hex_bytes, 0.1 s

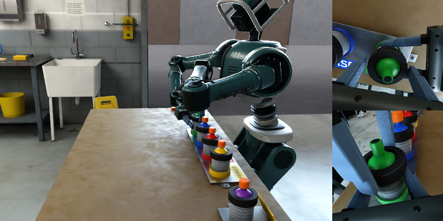R 144 443 1253, 44 33 -84, -89 0 -46, 56. L 147 402 1248, -1 100 1, -10 -1 99, 79. Base. Camera 490, 0 29 96, 100 -1 0

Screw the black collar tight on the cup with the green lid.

8008008008008008009388008008007FE8017F2A61800800800
